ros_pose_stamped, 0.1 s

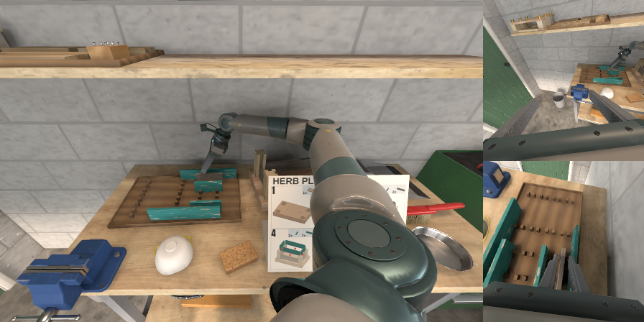R 683 -456 977, 35 34 -87, 70 -71 0, 24. L 332 328 1397, 76 -34 -55, -42 -91 -2, 128. Base. Head -49 35. Camera 112 -66 1489, 54 -61 -57, -75 -66 0
right_pose: {position: {x: 0.6828, y: -0.4556, z: 0.9769}, orientation: {x: -0.895, y: -0.369, z: -0.234, w: 0.095}}
right_gripper: {position: 0.0241}
left_pose: {position: {x: 0.3316, y: 0.3280, z: 1.3968}, orientation: {x: 0.859, y: -0.195, z: 0.464, w: 0.094}}
left_gripper: {position: 0.1280}
base: {forward: 0.0000, left: 0.0000, turn_left: 0.000}
head: {pan: -0.849, tilt: 0.611}

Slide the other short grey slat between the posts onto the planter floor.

right_pose: {position: {x: 0.6817, y: -0.4549, z: 0.9728}, orientation: {x: -0.895, y: -0.368, z: -0.234, w: 0.094}}
left_pose: {position: {x: 0.3315, y: 0.3279, z: 1.3969}, orientation: {x: 0.859, y: -0.194, z: 0.464, w: 0.094}}
base: {forward: 0.0000, left: -0.0001, turn_left: 0.000}
head: {pan: -0.847, tilt: 0.611}
